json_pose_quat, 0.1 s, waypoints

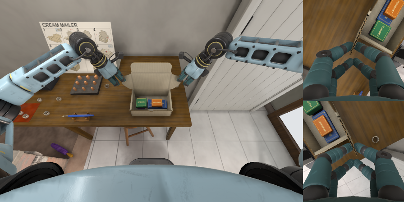R 507 -154 156, 16 30 -94, 88 -47 0, 0, tips 18 -7 130, 19 8 131, -19 6 131, -19 -5 130. L 507 157 156, 16 -30 -94, -88 -47 0, 0, tips 19 7 130, 19 -7 131, -19 -5 130, -19 4 130. Base. Head 0 58. Camera 123 0 580, 53 0 -85, 0 -100 0
{"right": {"position": [0.507, -0.154, 0.156], "rotation": [0.090, -0.845, -0.507, -0.147], "gripper": 0.000, "thumb": [0.018, -0.007, 0.130], "index": [0.019, 0.008, 0.131], "middle": [-0.019, 0.006, 0.131], "ring": [-0.019, -0.005, 0.130]}, "left": {"position": [0.507, 0.157, 0.156], "rotation": [0.090, 0.844, -0.507, 0.147], "gripper": 0.000, "thumb": [0.019, 0.007, 0.130], "index": [0.019, -0.007, 0.131], "middle": [-0.019, -0.005, 0.130], "ring": [-0.019, 0.004, 0.130]}, "base": [0.000, 0.000, 0.000], "head": [0.001, 1.012]}

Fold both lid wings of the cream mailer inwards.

{"right": {"position": [0.506, -0.154, 0.157], "rotation": [0.087, -0.850, -0.498, -0.149], "thumb": [0.018, 0.012, 0.120], "index": [0.019, -0.021, 0.112], "middle": [-0.019, -0.022, 0.112], "ring": [-0.019, 0.023, 0.111]}, "left": {"position": [0.506, 0.157, 0.156], "rotation": [0.087, 0.850, -0.497, 0.150], "gripper": 0.001, "thumb": [0.019, -0.012, 0.119], "index": [0.019, 0.023, 0.112], "middle": [-0.019, 0.022, 0.112], "ring": [-0.019, -0.023, 0.111]}, "head": [-0.015, 0.995]}
